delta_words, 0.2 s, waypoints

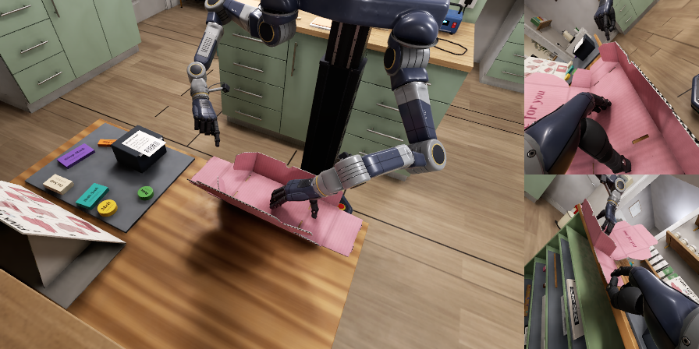R -164 728 840, -7 90 -43, 42 -36 -83, 0, tips 33 78 95, 29 110 121, 6 40 64, -10 38 59, -22 37 55. L 123 734 553, -6 100 -7, 92 3 -40, 96, tips 15 14 121, 21 -106 124, 4 -107 125, -13 -107 122, -28 -103 103. Base. Camera 1609, 3 73 68, 100 -4 0

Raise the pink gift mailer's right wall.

R left 4 down 38 near 3 tipnear 1 cw 1 tipleft 1t500501500i500500500m500500500r500499500l501500501 L right 2 down 15 away 1 tipaway 1 cw 1 tipright 1 close 6t496493501i500500500m504509502r499501500l499499500 B500500500
